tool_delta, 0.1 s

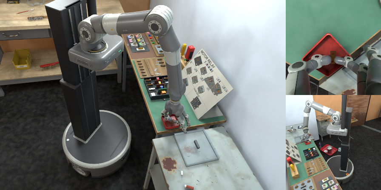R 281 1060 801, 11 99 -8, 85 -14 -50, 7, tips 0 -18 158, 30 95 176, 0 13 160, -30 96 176. Base. Camera 1081, 6 72 69, 100 -9 0

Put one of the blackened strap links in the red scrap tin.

R500500500500500500499t500499500i500500500m500501500r500500500 B500500500
